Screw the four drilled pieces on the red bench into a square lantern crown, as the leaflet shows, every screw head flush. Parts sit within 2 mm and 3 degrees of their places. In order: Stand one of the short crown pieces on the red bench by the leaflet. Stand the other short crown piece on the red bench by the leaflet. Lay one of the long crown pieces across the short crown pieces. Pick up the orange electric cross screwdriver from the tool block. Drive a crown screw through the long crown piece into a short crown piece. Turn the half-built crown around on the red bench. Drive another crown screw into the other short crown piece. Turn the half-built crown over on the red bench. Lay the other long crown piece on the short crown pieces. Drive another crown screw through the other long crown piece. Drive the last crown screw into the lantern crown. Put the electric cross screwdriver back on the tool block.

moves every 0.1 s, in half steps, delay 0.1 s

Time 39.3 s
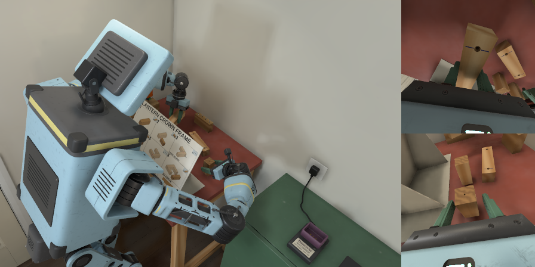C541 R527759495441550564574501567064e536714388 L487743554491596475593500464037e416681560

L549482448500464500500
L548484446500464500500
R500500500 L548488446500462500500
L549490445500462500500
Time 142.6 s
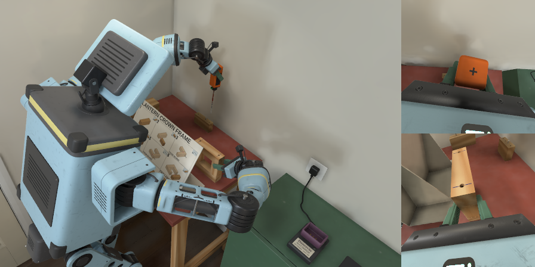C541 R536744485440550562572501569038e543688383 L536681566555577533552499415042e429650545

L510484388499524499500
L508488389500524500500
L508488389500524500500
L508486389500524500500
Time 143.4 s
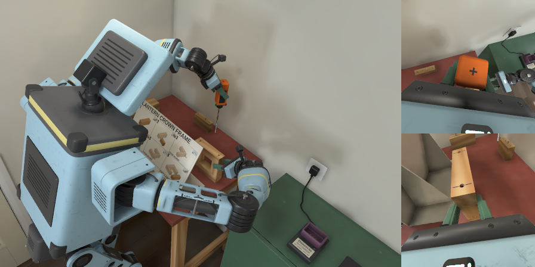C541 R536744485440550562572501569038e543688383 L540676518563576512520500402042e434644536

L508486389499524499500
L507488391499524499500
L506488398500524500500
L505488419501520499500e517494467
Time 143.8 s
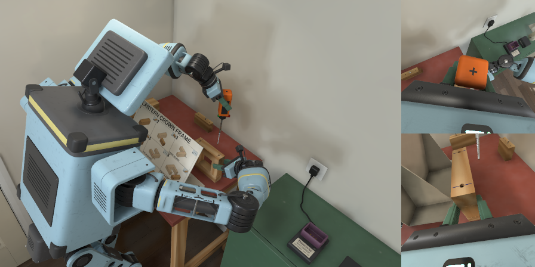C541 R536744485440550562572501569038e543688383 L541674497564577502504499400042e438644530

L504492443501514499500e511492474
L501496473500508500500
L500496492
hold
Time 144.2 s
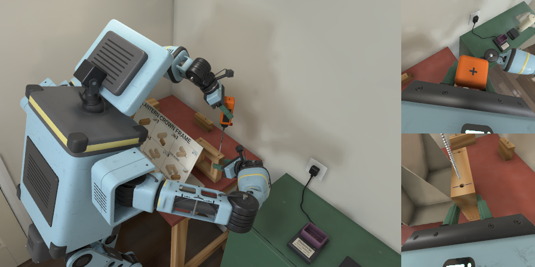C541 R536744485440550562573501569038e543688383 L542672484564576495493500400042e441643525

hold
L499510501
L497522500
L497528500
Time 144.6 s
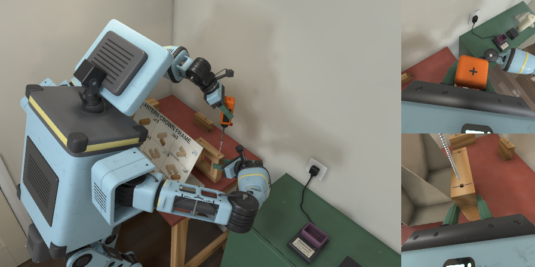C541 R536744485440550562573501569038e543688383 L542674484564576495492500400042e441644526

L499526501
L499532501
L499538499
L499534499
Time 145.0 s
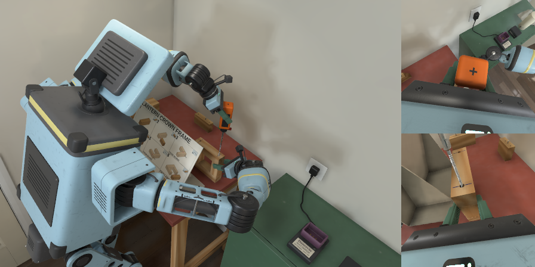C541 R536744485440550562573501569038e543688383 L542680484564576495493500400042e441646527

L500526500
L501518499
L503516500
L503514500
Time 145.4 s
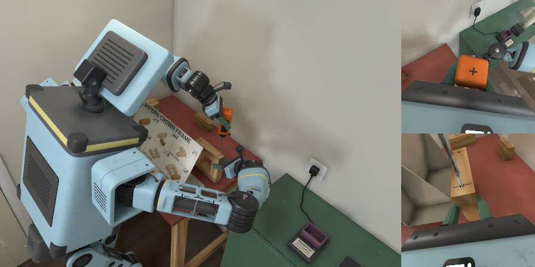C541 R536744485440550562572501569038e543688383 L542686484564576495493500400042e442648528

L504518498
hold
L504520498
hold
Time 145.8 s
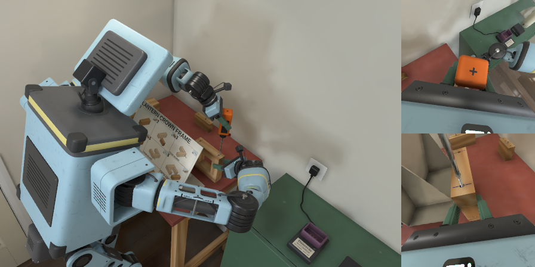C541 R536744485440550562573501569038e543688383 L542686484565576495493500400042e442648528

hold
L503518500
hold
hold
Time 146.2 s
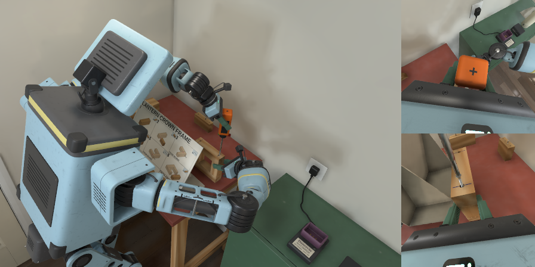C541 R536744485440550563573501569038e543688383 L542686484564576495493500400042e442649528

hold
hold
L506524500
L507532498
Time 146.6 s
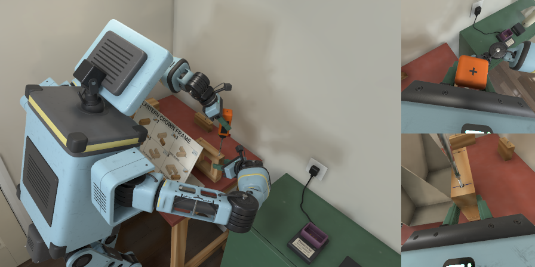C541 R536744485440550563573501569038e543688383 L542686484564577495493500400042e442649528

L507534498
L507536498
hold
L508536500
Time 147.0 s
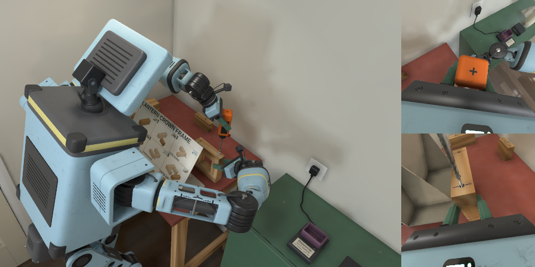C541 R536744485440550563573501569038e543688383 L542687484564577496493500400042e442649527

L508536500
L508536500
hold
L508536500
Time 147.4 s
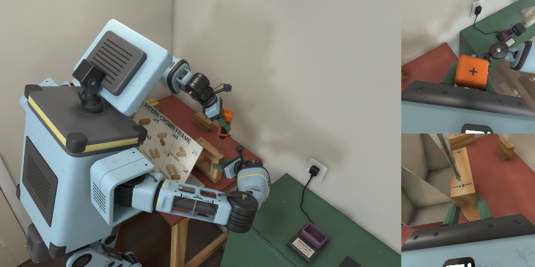C541 R536744485440550563573501568038e543688383 L542687484564577495493500400042e442649528

hold
L508536500
L508536500
hold
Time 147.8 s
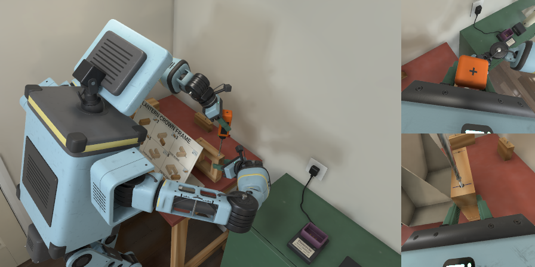C541 R536744485440550563573501568038e543688383 L542688484564577496494500400042e443649528

L508536500
L508536500
hold
hold
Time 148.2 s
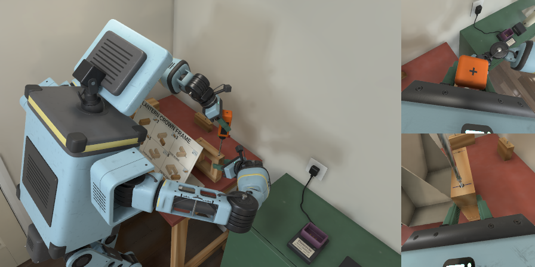C541 R536744485441550563573501568038e543688383 L542688484564577496494500400042e443649528

hold
hold
hold
L507534498
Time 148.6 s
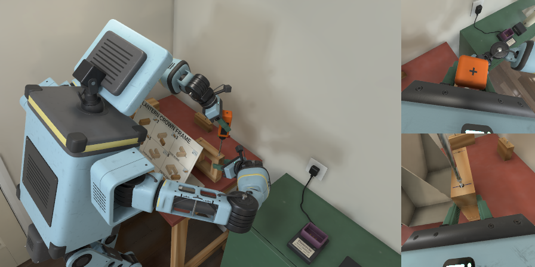C541 R536744485441550563573501568038e543688383 L542688484564577496494499400042e443649528

hold
L507534498
L508534500
L508534500
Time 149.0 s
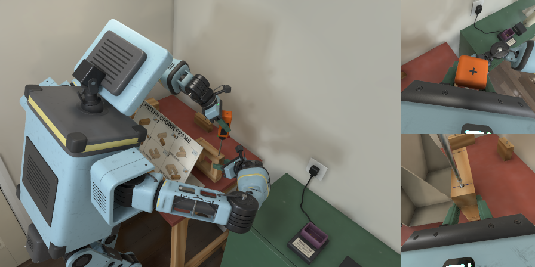C541 R536744485441550563573501568038e543688383 L542689484564577496494500400042e443649528

hold
L507534498
L507534498
hold
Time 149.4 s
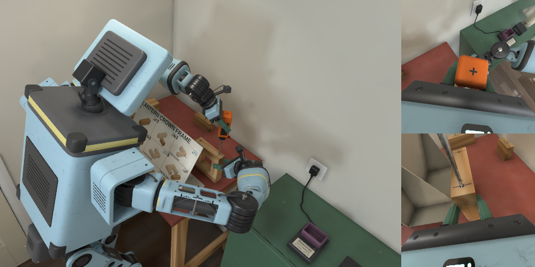C541 R536744485441550563573501568038e543688382 L542689484564577496494500400042e443650528

L508536500
hold
hold
L508536497
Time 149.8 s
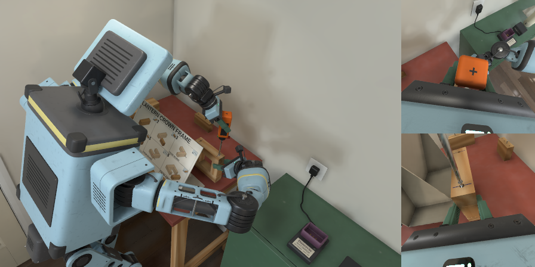C541 R536744485441550563573501568038e543688382 L542689484564577496494499400042e443650528

hold
L507536498
L508536500
hold
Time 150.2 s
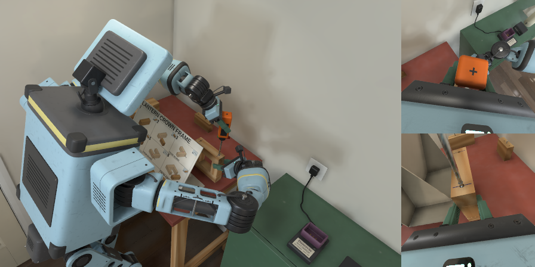C541 R536744485441550563573501568038e543688382 L542690484564577496494500400042e443650528

hold
hold
hold
hold
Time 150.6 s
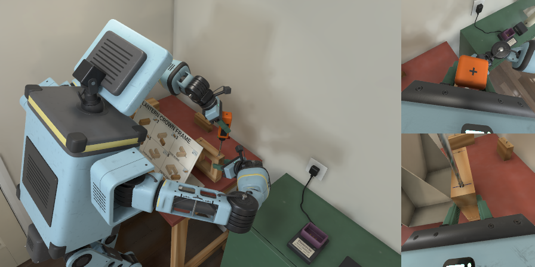C541 R536744485441550563573501568038e543688382 L542690484564577496494499400042e443650528

L507534498
hold
L507534498
hold
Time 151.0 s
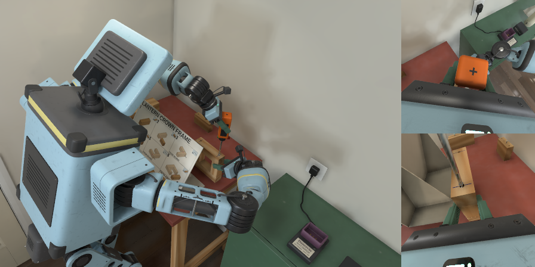C541 R536744485441550563574501568038e543688382 L542690484564577496494500400042e443650528

L507534498
L507536498
hold
hold
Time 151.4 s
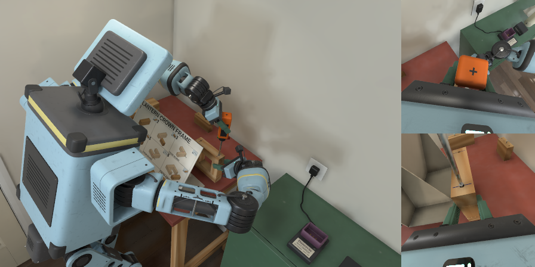C541 R536744485441550563574501568038e543688382 L542691484564577496494500400042e443650528

L508536497
hold
L507536498
L507536498
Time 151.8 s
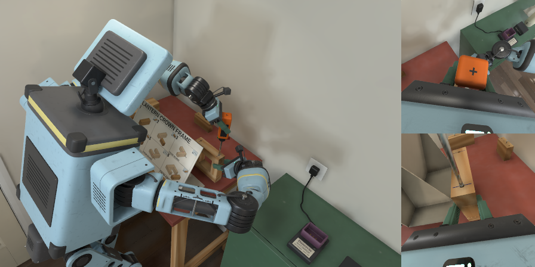C541 R536744485441550563574501568038e543688382 L542691484564577496495500400042e443650528

L508538500
hold
hold
L508538497
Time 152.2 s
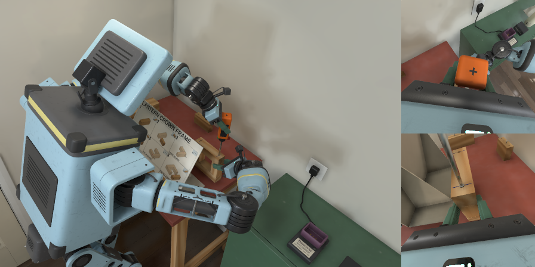C541 R536744485441550563574501568038e543688382 L542691484564577496495499400042e443651528

hold
hold
hold
hold
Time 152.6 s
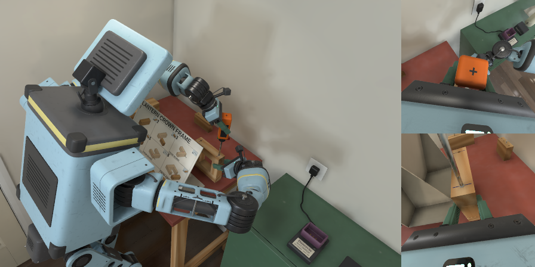C541 R536744485441550563574501568038e543688382 L542691484564577496495500400042e443651528

hold
hold
hold
hold
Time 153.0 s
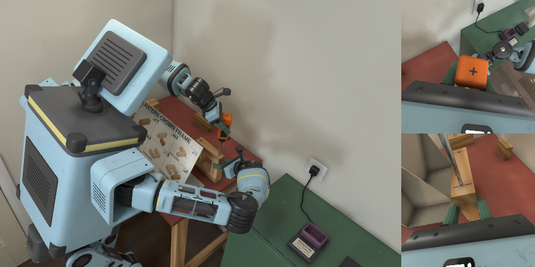C541 R536744485441550564574501567038e543688382 L542692484564577497495500400042e443651528

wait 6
L506510500
L503486506500502500500
L498470531500494500500
L491464565501484499500
L484488590500480500500
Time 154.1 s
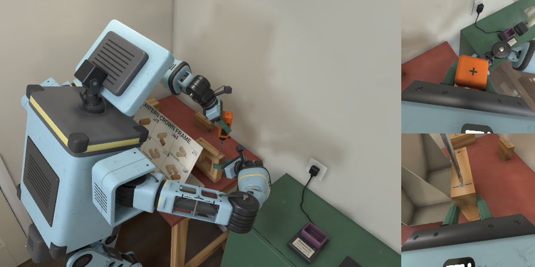C541 R536744485440550562572501569038e543688383 L542688489564577498498500400042e440648530

L485514604500478500500e467498543
L486530611500478500500e467508546
L487530609500478500500e470514543
L485528609500478500500e470514540
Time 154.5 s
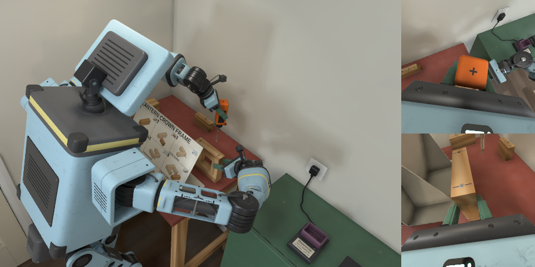C541 R536744485440550562572501569038e543688383 L540690508564577507512500401042e435649538

L485528609500478500500e473512535
L485530609500478500500
L485528609500478500500
L485530609500478500500
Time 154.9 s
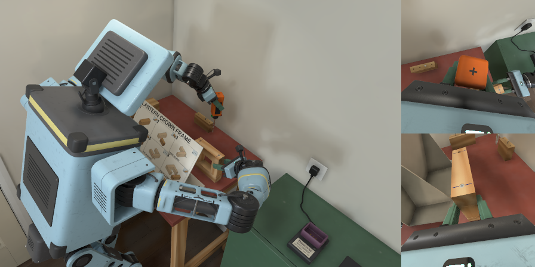C541 R536744485440550562573501569038e543688383 L536696535562577519530499405042e428653547

L485528609500478500500
L485528609500478500500
L485528609500478500500
L485526607500478500500
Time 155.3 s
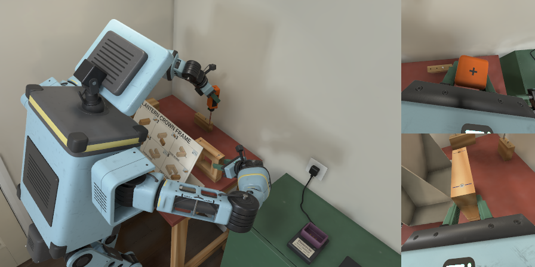C541 R536744485440550562573501569038e543688383 L533702555558577527543499410042e425657551

L484526598500478500500
L488520580501482499500
L490514557500488500500
L495506528
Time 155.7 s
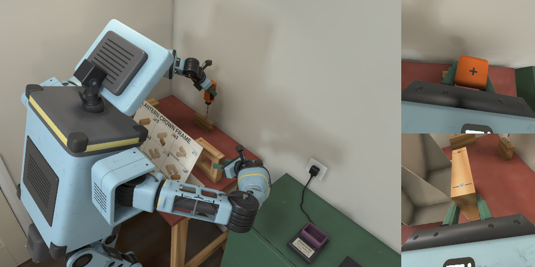C541 R536744485440550562572501569038e543688383 L530707577554577536556499417042e424662553

hold
hold
hold
hold
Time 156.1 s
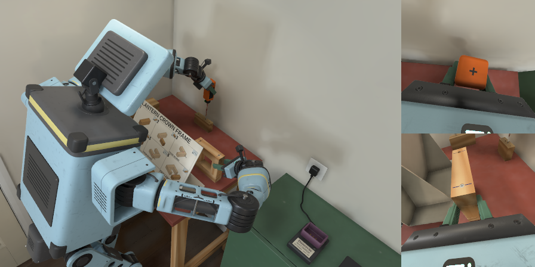C541 R536744485440550562573501569038e543688383 L530708580553577537558499419042e424663553

hold
L499510499501500499500
L499520499
L500522500
L501516501
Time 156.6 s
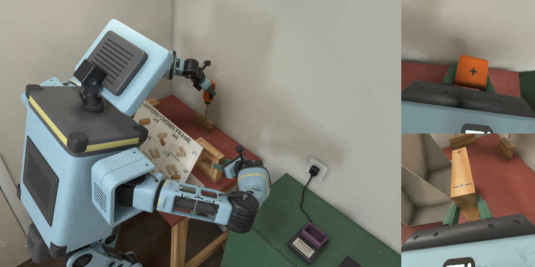C541 R536744485440550563573501569038e543688383 L530711580553576537558499419042e424664554

L501512499
L500514500
hold
R500500500
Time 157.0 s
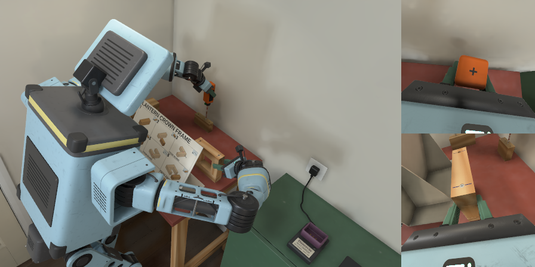C541 R536744485440550563573501569038e543688383 L530712580553576537558499419042e425665554

hold
L500510500
hold
hold
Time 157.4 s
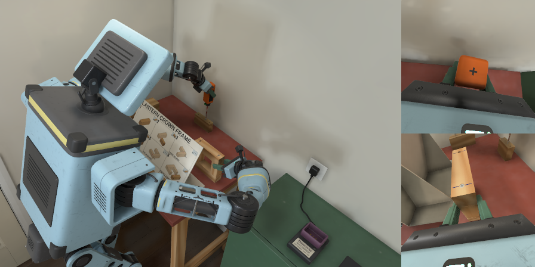C541 R536744485440550563573501569038e543688383 L530713580553576538558499419042e425665554

hold
L500498500
L500486500
L501472501
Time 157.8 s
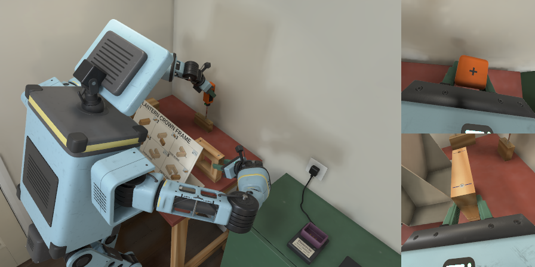C541 R536744485440550563573501569038e543688382 L530713580553576537558499419042e424665554

L500460500
L499460499
L499462499
L499464499
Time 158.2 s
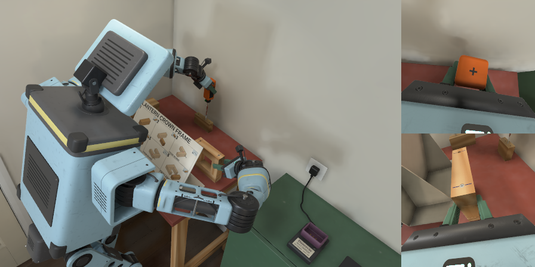C541 R536744485440550563573501569038e543688383 L530705580553576537558499419042e424661553

L499460499
L499446499
L499432499
L498422496501498499500
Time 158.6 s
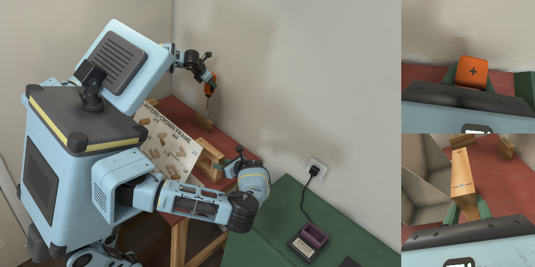C541 R536744485440550562573501569038e543688383 L530695580553576537558499419042e424657552

L498424484
L494442453500494500500e500458483
L489464421500488500500e495450482
L486478401500486500500
